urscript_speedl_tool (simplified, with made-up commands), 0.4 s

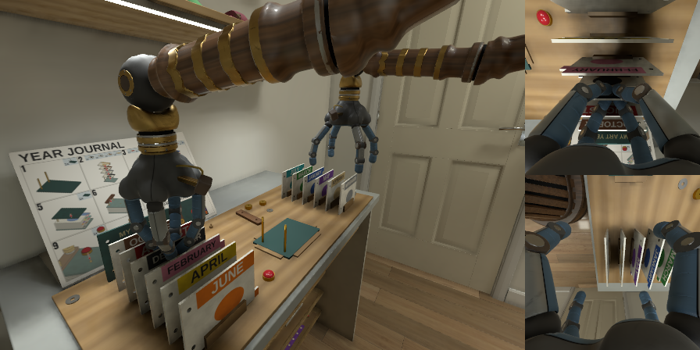R 257 183 750, 0 100 0, -12 0 99, 178, tips 0 -99 179, 98 0 179, 0 98 179, -98 0 179. L -169 259 390, 0 100 0, 13 0 -99, 9, tips 0 13 180, 14 0 180, -1 -15 180, -15 -1 180. Base. Camera 1168, 0 30 95, 100 1 0

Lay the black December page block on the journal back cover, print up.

right: speedl(in_tool([0.000, 0.000, 0.000, 0.00, 0.00, 0.00]), a=5)
right: rq_move(22)
right: set_thumb([0.000, 0.000, 0.000])
right: set_index([0.000, 0.000, 0.000])
right: set_middle([0.000, 0.000, 0.000])
right: set_ring([0.000, 0.000, 0.000])
left: speedl(in_tool([0.003, -0.004, -0.053, 0.00, 0.00, 0.00]), a=5)
left: rq_move(255)
left: set_thumb([0.000, -0.040, -0.021])
left: set_index([-0.040, -0.001, -0.029])
left: set_middle([0.000, 0.040, -0.029])
left: set_ring([0.041, 0.001, -0.029])
set_base([0.000, 0.000, 0.000])
